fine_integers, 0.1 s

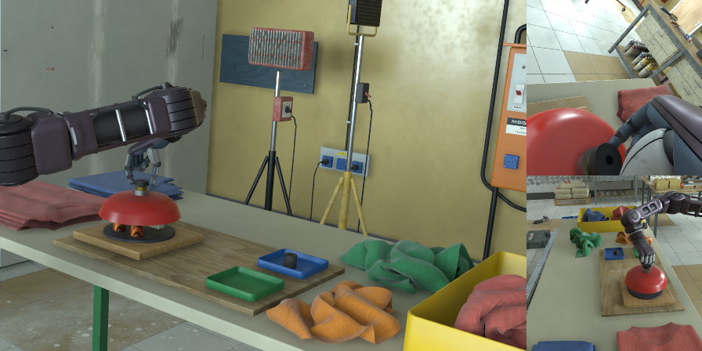R 538 -27 154, 0 0 -100, -46 89 0, 19, tips 13 17 104, 12 60 106, 6 36 62, -8 34 55, -18 33 50. Base. Camera -644 -1062 505, 84 51 -20, 53 -84 7
53796,-2668,15442,-7459,30495,6,1876,1252,1700,10448,1242,6045,10552,556,3625,6204,-812,3369,5533,-1764,3269,5023,0,0,0

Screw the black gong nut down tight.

53730,-2695,15397,-6832,30680,-19,1310,1250,2145,10445,1242,5568,10551,555,3652,6162,-818,3377,5521,-1742,3264,5027,7,-1,1
